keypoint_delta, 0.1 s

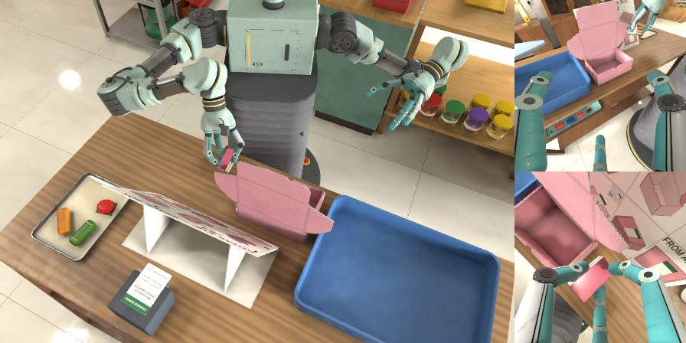R -90 879 660, 12 88 -46, -97 20 13, 35, tips 0 -27 146, 19 11 145, -24 13 146. L 378 814 774, -70 47 -54, -71 -37 61, 142, tips 0 82 147, 71 -41 147, -71 -41 147. Base. Camera 1060, 0 82 57, 100 0 0

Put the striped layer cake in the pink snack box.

R576516480458517514486502515t500503499i500500500m504496499 L500500500 B500500500
